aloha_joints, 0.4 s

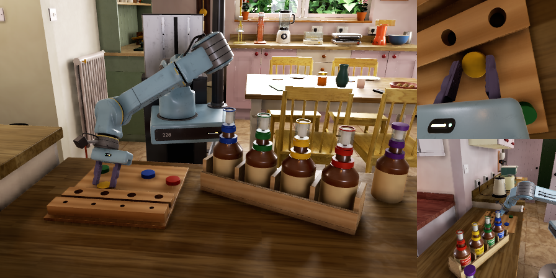R joints -18 71 -65 115 105 62 72, 575 -240 31, 51 -22 -83, -38 -92 1, 39. Torso joints 469. Base. Camera 1453 -63 464, -93 13 -35, 13 99 1
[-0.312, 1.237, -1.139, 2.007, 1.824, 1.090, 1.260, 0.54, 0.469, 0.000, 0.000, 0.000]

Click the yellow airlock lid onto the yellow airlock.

[-0.394, 1.131, -1.187, 2.034, 1.724, 1.037, 1.333, 0.43, 0.469, 0.000, 0.000, 0.000]
